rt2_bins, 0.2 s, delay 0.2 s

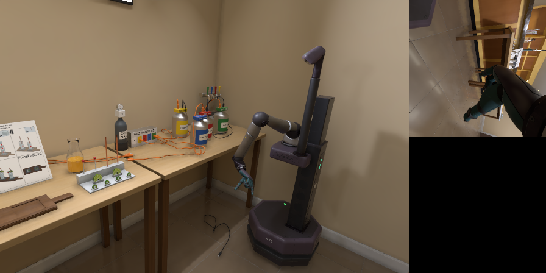R 170 407 586, -15 69 -71, -99 -16 5, 72, tips 15 -12 123, 15 106 124, 6 44 74, -10 40 66, -21 39 60. Base. Camera -485 1684 1390, 59 -74 -30, -77 -64 7

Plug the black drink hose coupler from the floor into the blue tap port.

0 128 128 117 128 128 128 66 128 128 128 128 128 128 128 128 128 128 128 128 128 128 128 128 128 128
